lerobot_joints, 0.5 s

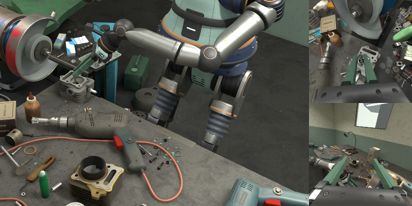R joints 23 54 49 124 -74 83 -7, 362 -330 462, 77 64 -7, 64 -77 7, 80. L joints 65 -11 -73 71 -138 61 23, 493 -237 108, 42 -54 -73, -81 -58 -3, 18. Torso joints 316. Camera 1422 634 957, -68 -41 -61, -55 83 6
{"right_j1.pos": 22.5, "right_j2.pos": 54.0, "right_j3.pos": 48.6, "right_j4.pos": 123.6, "right_j5.pos": -73.7, "right_j6.pos": 82.5, "right_j7.pos": -7.4, "right_grip.pos": 100, "left_j1.pos": 65.2, "left_j2.pos": -11.3, "left_j3.pos": -72.8, "left_j4.pos": 71.0, "left_j5.pos": -138.4, "left_j6.pos": 61.5, "left_j7.pos": 23.1, "left_grip.pos": 23, "t1.pos": 316.5}

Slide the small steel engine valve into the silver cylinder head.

{"right_j1.pos": 22.5, "right_j2.pos": 54.0, "right_j3.pos": 48.6, "right_j4.pos": 123.6, "right_j5.pos": -73.7, "right_j6.pos": 82.5, "right_j7.pos": -7.4, "right_grip.pos": 100, "left_j1.pos": 64.7, "left_j2.pos": -11.4, "left_j3.pos": -73.2, "left_j4.pos": 70.6, "left_j5.pos": -138.8, "left_j6.pos": 60.9, "left_j7.pos": 23.1, "left_grip.pos": 12, "t1.pos": 316.4}
